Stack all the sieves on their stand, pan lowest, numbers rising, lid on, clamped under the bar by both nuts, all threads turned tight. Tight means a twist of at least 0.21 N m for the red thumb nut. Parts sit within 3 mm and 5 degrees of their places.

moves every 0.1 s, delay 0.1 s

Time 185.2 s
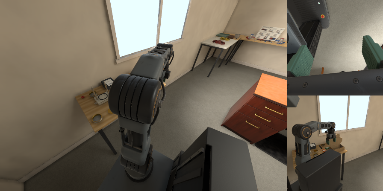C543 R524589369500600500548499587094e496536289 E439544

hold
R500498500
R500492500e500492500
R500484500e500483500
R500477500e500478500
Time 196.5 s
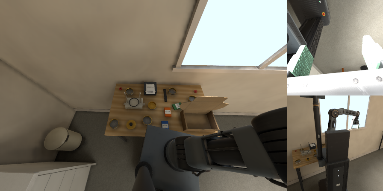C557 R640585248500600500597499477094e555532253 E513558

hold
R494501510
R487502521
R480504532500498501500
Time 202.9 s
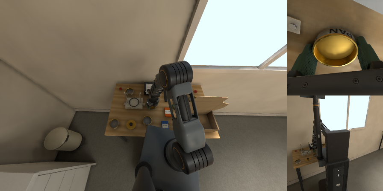C557 R518692347500600500586500550075e528564314 E513558

hold
R500490499
R499479498500499499500
R495468493501498499500
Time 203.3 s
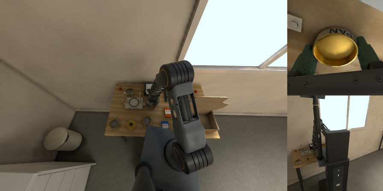C557 R518688346500600500586500551075e529561312 E513558

R490461487500497500500
R485458482500495500500
R482458481500493500500
R479459481499492500500
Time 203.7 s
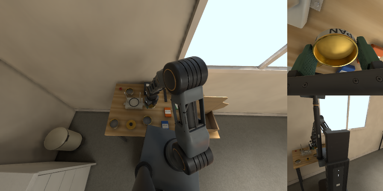C557 R512670339500600501582499557075e529548298 E513558

R478459482499492500500
R476459486500492500500
R473459491500491501500
R471459498499491501500
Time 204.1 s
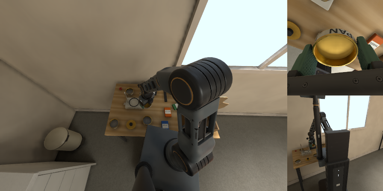C557 R501652333500600501574499567075e530539283 E513558

R470460506499491500500
R470464515500492500500
R470471523500493500500
R472482530500494500500
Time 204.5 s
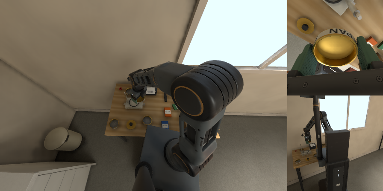C557 R488636339500600500565500576075e528539281 E513558

R476494532500496500500
R485507523500497501500
R494514512
R499510504
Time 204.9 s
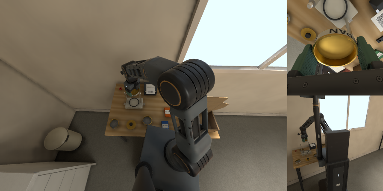C557 R481638349500600500562500579075e523544289 E513558

hold
hold
hold
R497507504500502500500
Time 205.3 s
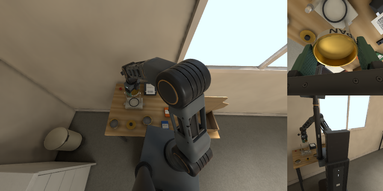C557 R481639349500600500562500579075e522544289 E513558

R493514507500503500500
R492519507
R494522506
R497530503
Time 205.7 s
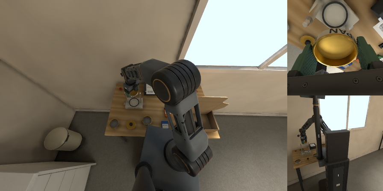C557 R478648352500600500564500577075e519549294 E513558

R499537501
R500543500
R500545500
R500544500
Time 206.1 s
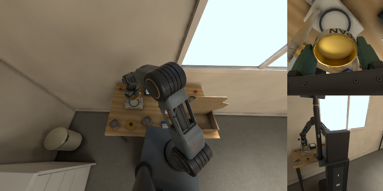C557 R478667352500600500564500577075e514557301 E513558

R500540500
R500531500
R500521500
R501510500
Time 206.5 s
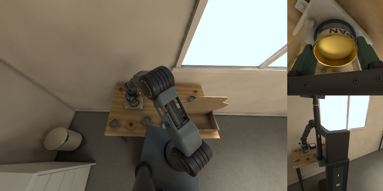C557 R478679352500600500564500577075e510565306 E513558

hold
R500499500
hold
hold
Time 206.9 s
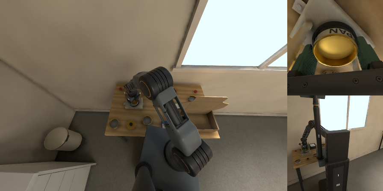C557 R478680352500600500564500577075e510565307 E513558

hold
R500500499
R500502499
R500504499
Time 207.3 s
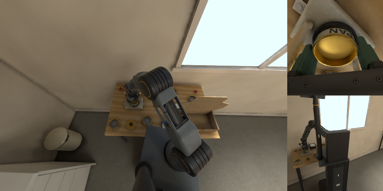C557 R478680352500600500564500577075e510565307 E513558

R500505500
R500505500
R500505500
R500504500
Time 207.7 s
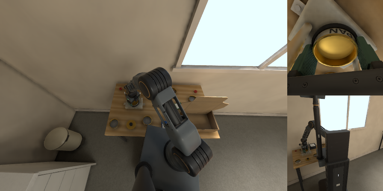C557 R478683352500600500564500577075e509567307 E513558

hold
hold
R501500500500500499513
hold
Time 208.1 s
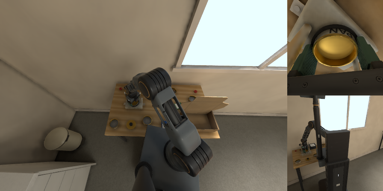C557 R478683352500600500564500577075e509567308 E513558

R500500500500500500500
hold
hold
hold
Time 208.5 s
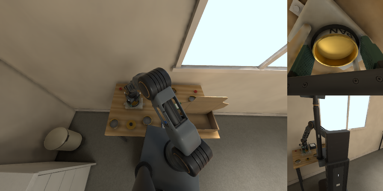C557 R478683352500600500564500577088e509567308 E513558

hold
hold
R500488499
R500475499
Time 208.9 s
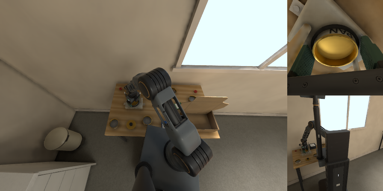C557 R478679351500600500564500577088e510566307 E513558

R500461500
R500452500
R500447500
R501445500
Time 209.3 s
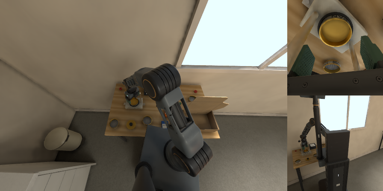C557 R478661352500600500564500577088e515555299 E513558

R507446502
R515450505500499500506
R529462510500497500500
R542476515500496500500
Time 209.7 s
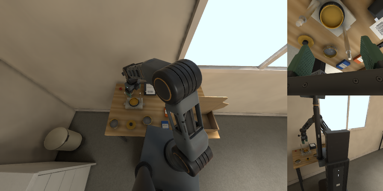C557 R487639355500600501561500579088e523546292 E513558

R549489518499496500500
R551498518499496500500
R552504518500495499500
R552509518501494499500
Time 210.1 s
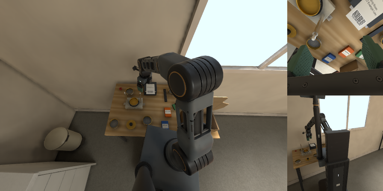C557 R507638362500600500557500582094e532544293 E513558

R551513518500494500500
R550516518500494500500
R550518518500494499500
R549521518500494499500
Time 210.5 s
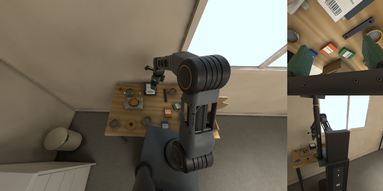C557 R529645369500600500549500587094e540547300 E513558

R548523518501494500500
R546525517501494500500
R545528516500494500500
R543531515500494500500
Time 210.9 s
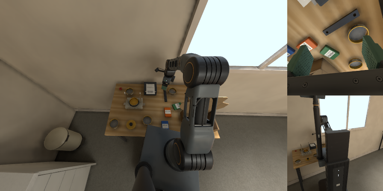C557 R549655377499600500540501591094e548555309 E513558

R541535515501495499500
R538537514501496499500
R531541512500496500500
R524542509500497500500
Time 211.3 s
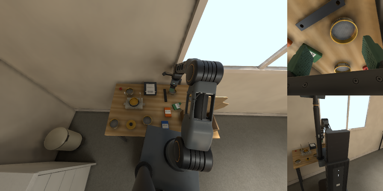C557 R566672383500600499534501594094e557567319 E513558

R515536506
R507526503501499499500
R501514501
hold
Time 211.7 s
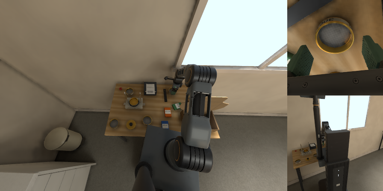C557 R570684384500600500532500595094e559575323 E513558

hold
hold
R500500500
R500501500
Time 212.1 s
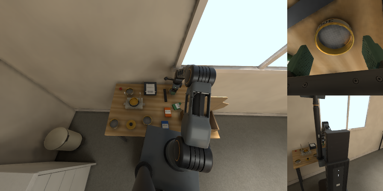C557 R570683384500600500532500595094e559575323 E513558

R499508500
R497515500500500500492
R497517500
R499515500
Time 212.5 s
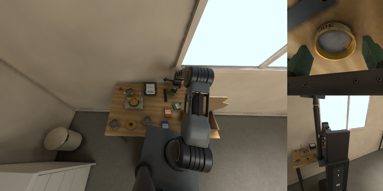C557 R569689384500600500532500595094e559579325 E513558

R500509500
hold
hold
hold
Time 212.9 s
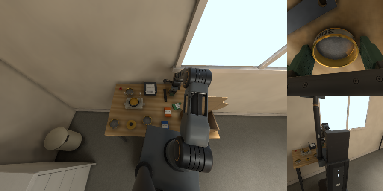C557 R569691384500600500532500595086e559581325 E513558

hold
hold
R500500500500500500480
hold
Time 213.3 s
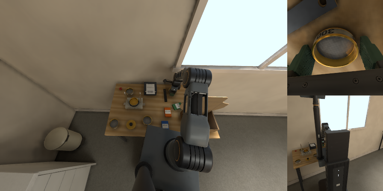C557 R569691384500600500532500595086e559581325 E513558

hold
hold
hold
hold
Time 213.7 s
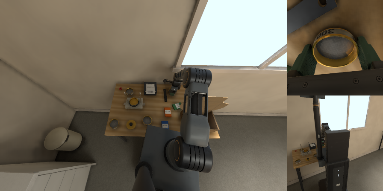C557 R569691384500600500532500595075e559581325 E513558

hold
hold
hold
hold
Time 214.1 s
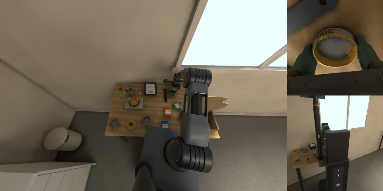C557 R569691384500600500532500595075e559581325 E513558

R499488500
R497475500
R489463499500502500500
R480457498500503500500
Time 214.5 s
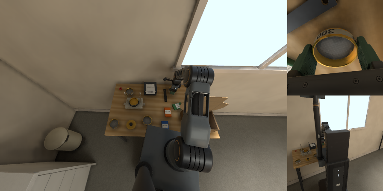C557 R567682384500600500533500594075e557574322 E513558

R472455498500503500500
R465458496500504501500
R460461495499505501500
R458464494499505500500
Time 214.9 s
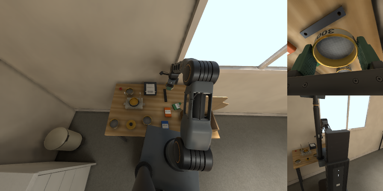C557 R552663383500600500539500592075e550561315 E513558

R456468492500505500500
R454470490500506500500
R453472488499506500500
R453474487500506500500
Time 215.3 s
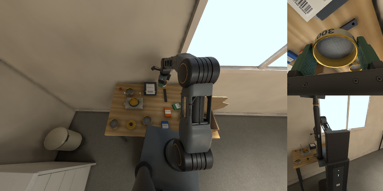C557 R533650378501600500546500589075e541553308 E513558

R453476485500506501500
R452478482500506501500
R452481481500506500500
R451484479499506500500
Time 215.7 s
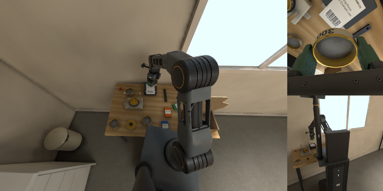C557 R512640371500600501555499584075e533548300 E513558

R452487476499505500500
R452491474500505500500
R453498472500505501500
R455507472500504501500
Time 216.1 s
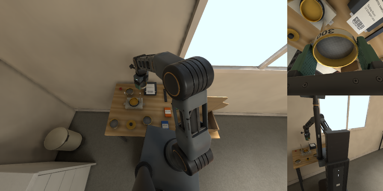C557 R490636360500600500561500579075e526546294 E513558

R464523476500503500500
R473537482500502500500
R486548490
R496553497
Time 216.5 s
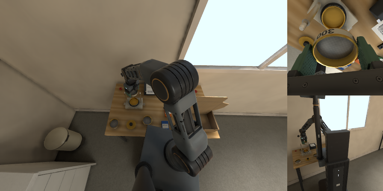C557 R478651351501600500564499577075e518550295 E513558

R500554500
R501550501
R501539500
R500527500
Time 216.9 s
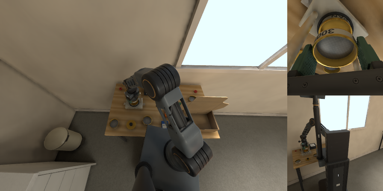C557 R478672351500600500564500577075e512560303 E513558

R500513500
hold
R501500500
hold
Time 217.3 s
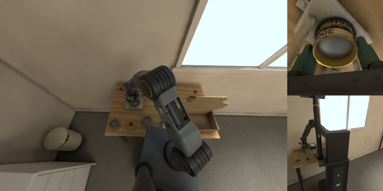C557 R478676351500600500564500577075e511563305 E513558

hold
R500501500
R500503500
R500504500
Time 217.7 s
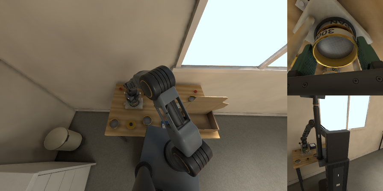C557 R478677351500600500564500577075e511563305 E513558

R500504500
R500504500
R500504500
hold
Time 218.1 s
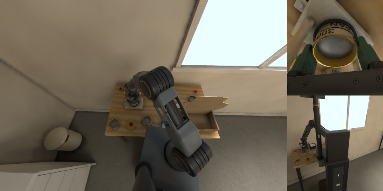C557 R478679351500600500564500577075e510564306 E513558

hold
R500501500500501500513
hold
R500501500500500500500
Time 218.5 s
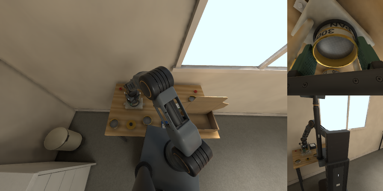C557 R478679351500600500564500577080e510564306 E513558

hold
hold
hold
R501489500
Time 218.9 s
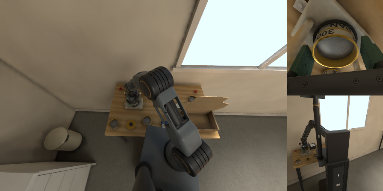C557 R478679351500600500564500577088e510564306 E513558

R501476500
R500462500
R500453500
R500448500
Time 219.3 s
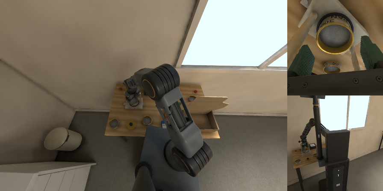C557 R478664351500600500564500577088e514556300 E513558

R502448500500500500506
R512452503
R524458507
R537470510
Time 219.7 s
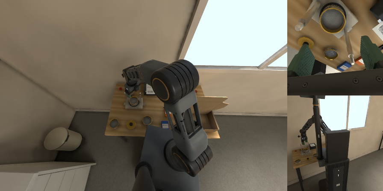C557 R483643353500600501564500577094e522547293 E513558

R546482512
R551491512
R552496512
R553499511
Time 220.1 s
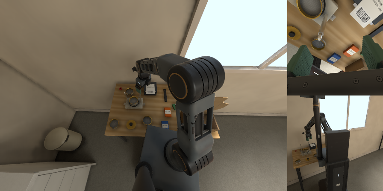C557 R505637358499600500564500577094e532543291 E513558

R553503510
R553505509
R552507508
R552509507
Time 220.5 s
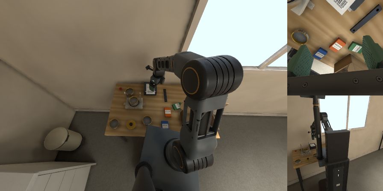C557 R528639362499600500564500577094e540542292 E513558

R553511505
R552512504
R552513504
R551515503
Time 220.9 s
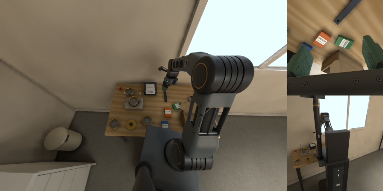C557 R551644364500600500564500577094e548544296 E513558

R551516502
R551517501
R550518500
R549520499
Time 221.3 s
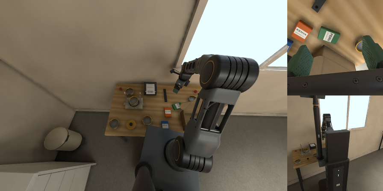C557 R576653364500600500564500577094e558548300 E513558

R549522498
R548524498
R547526497
R545529496
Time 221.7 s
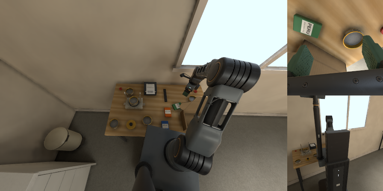C557 R594662363500600500564500577094e569555305 E513558

R542532496
R536535497
R529537497500500500500
R518532498
